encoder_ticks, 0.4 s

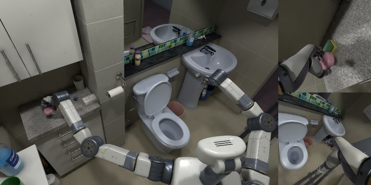R joints 113 10 -76 69 -107 95 -124, 625 4 197, 0 0 -100, 100 0 0, 96, tips 15 -12 123, 21 106 124, 4 106 125, -13 107 122, -28 104 102. L joints 42 86 -1 45 36 -73 -16, 285 939 69, -34 34 -88, -68 -73 -2, 51, tips 15 -12 124, 21 -77 125, 4 -78 125, -13 -72 122, -28 -73 110. Torso joints 463. Camera -265 275 988, 68 12 -72, 23 -97 5
3328,2165,1182,2836,827,3130,642,96,15,-12,123,21,106,124,4,106,125,-13,107,122,-28,104,102,2527,3029,2032,2555,2460,1219,1871,51,15,-12,124,21,-77,125,4,-78,125,-13,-72,122,-28,-73,110,463

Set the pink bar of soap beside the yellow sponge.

3329,2164,1182,2834,827,3131,641,96,15,-12,123,21,106,124,4,106,125,-13,107,122,-28,104,102,2714,2922,1926,2606,2330,1154,1909,36,15,-25,122,21,-71,124,4,-73,124,-12,-71,122,-28,-73,109,462
